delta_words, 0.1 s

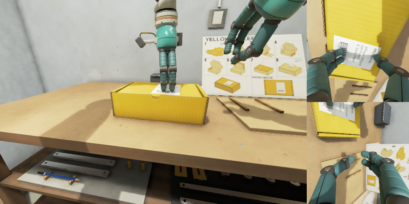R 197 -14 308, -3 76 65, 12 -64 76, 16, tips 0 -17 146, 12 15 147, -12 16 146. L 41 68 359, 5 100 0, 4 -1 100, 71, tips 0 47 145, 12 -40 146, -12 -42 146. Base. Head 10 20. Camera 158, 0 34 94, 100 0 0

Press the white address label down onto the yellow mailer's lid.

R right 0 open 6t500496500i500504500m500504500 L down 4 near 1 tipnear 1 open 2t500500501i500497500m500498500 B500500500
